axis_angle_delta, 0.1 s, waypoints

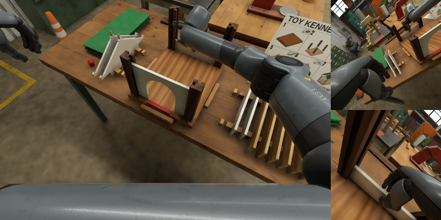R 779 -147 91, 0 -2 -100, 91 -41 1, 22, tips 17 28 124, 25 66 124, 6 66 125, -14 66 121. L 477 382 310, 0 0 -100, -91 42 0, 22, tips 17 -27 124, 25 -66 125, 6 -66 124, -14 -66 121. Base. Head 0 60. Camera 117 0 614, 50 0 -87, 0 -100 0

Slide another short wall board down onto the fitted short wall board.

right position: -1.0 -0.5 5.5; rotation: 0.28 -0.96 0.10 0.1; gripper: 1.5; thumb: 0.0 0.7 -0.1; index: 0.0 -0.2 -0.1; middle: 0.0 -0.1 -0.1; ring: 0.0 -0.1 0.0
left position: 0.0 0.0 0.0; thumb: 0.0 0.0 0.0; index: 0.0 0.0 0.0; middle: 0.0 0.0 0.0; ring: 0.0 0.1 -0.1
base: 0.0 0.0 0.0
head: 0.0 -0.2
